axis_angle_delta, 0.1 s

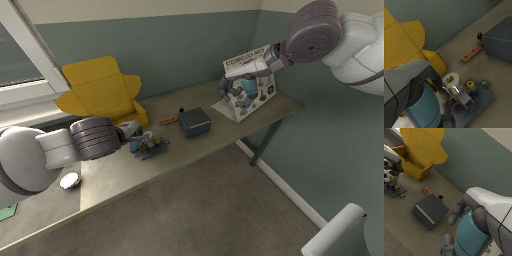R 539 -347 203, 1 1 -100, 97 25 1, 10, tips 24 36 133, 26 79 135, 9 54 92. L 646 -8 37, 6 -10 -99, -97 25 -8, 1, tips 24 -42 132, 28 -72 135, 9 -56 79. Base. Camera 247 -37 484, 63 -32 -71, -46 -89 0

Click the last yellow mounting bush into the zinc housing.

right position: 0.2 0.0 -0.1; rotation: 0.17 0.99 0.02 0.1; gripper: 1.0; thumb: 0.0 0.0 0.0; index: 0.0 0.0 0.0; middle: 0.0 0.1 0.0
left position: 0.0 -0.1 -0.1; rotation: 0.20 -0.90 -0.39 0.1; thumb: 0.0 0.1 0.0; index: -0.1 0.0 0.0; middle: 0.0 0.0 0.0
base: 0.0 0.0 0.0
